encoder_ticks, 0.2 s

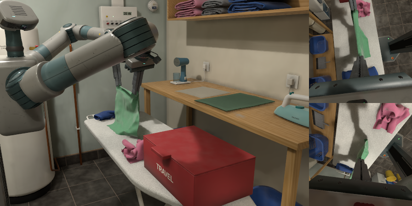R joints 123 43 -107 113 -55 68 138, 522 -122 1102, -3 37 -93, -97 -24 -6, 2. L joints 123 40 -108 112 -56 67 -25, 523 104 1098, -3 -34 -94, -100 0 3, 2. Torso joints 664. Base. Camera 38 -1261 1369, 44 86 -25, 89 -46 -2
3443,2539,825,3328,1424,2821,3613,2,3448,2502,819,3326,1413,2812,1765,2,664,0,0,2048

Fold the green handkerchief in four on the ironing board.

3410,2508,812,3272,1410,2832,3583,0,3416,2472,805,3271,1400,2826,1737,1,664,0,0,2048
